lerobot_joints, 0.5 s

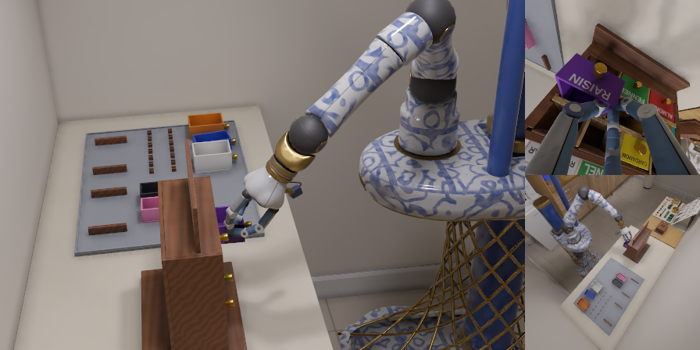R joints -73 42 -41 99 -3 22 -41, 558 325 974, 59 -3 -80, 1 100 -3, 0, tips 0 -10 146, 5 4 146, -5 4 145. Torso joints 558. Base. Camera 634 1663 1871, -9 -86 -50, -99 12 -3
{"j1.pos": -73.1, "j2.pos": 42.0, "j3.pos": -40.9, "j4.pos": 98.7, "j5.pos": -2.7, "j6.pos": 21.5, "j7.pos": -41.1, "grip.pos": 0, "thumb_x.pos": 0.0, "thumb_y.pos": -10.0, "thumb_z.pos": 146.4, "index_x.pos": 5.1, "index_y.pos": 4.3, "index_z.pos": 145.8, "middle_x.pos": -5.4, "middle_y.pos": 4.4, "middle_z.pos": 145.4, "t1.pos": 558.0, "forward.pos": 0.0, "left.pos": 0.0, "turn_left.pos": 0.0}

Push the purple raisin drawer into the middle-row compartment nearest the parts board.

{"j1.pos": -71.8, "j2.pos": 42.3, "j3.pos": -40.2, "j4.pos": 97.7, "j5.pos": -2.6, "j6.pos": 21.6, "j7.pos": -41.8, "grip.pos": 6, "thumb_x.pos": 0.0, "thumb_y.pos": -15.9, "thumb_z.pos": 146.1, "index_x.pos": 10.4, "index_y.pos": 7.5, "index_z.pos": 145.5, "middle_x.pos": -10.5, "middle_y.pos": 7.1, "middle_z.pos": 145.0, "t1.pos": 558.0, "forward.pos": -0.1, "left.pos": 0.1, "turn_left.pos": 0.0}
